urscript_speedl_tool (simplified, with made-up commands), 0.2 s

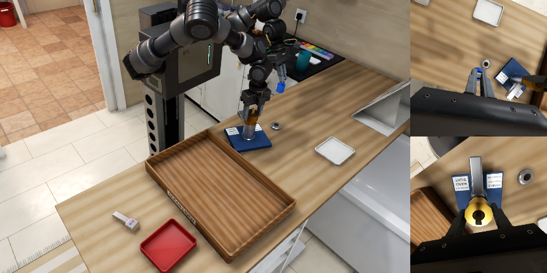R 231 739 965, 0 100 0, 91 0 42, 55. L 375 656 1129, 32 90 -29, -69 0 -73, 9. Base. Camera 1728, 3 67 74, 100 -5 0

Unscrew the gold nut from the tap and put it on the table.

right: speedl(in_tool([0.003, 0.000, -0.021, 0.00, 0.00, 0.00]), a=5)
right: rq_move(150)
left: speedl(in_tool([0.000, 0.000, 0.000, 0.00, 0.00, 0.00]), a=5)
left: rq_move(255)
set_base([0.000, 0.000, 0.00])
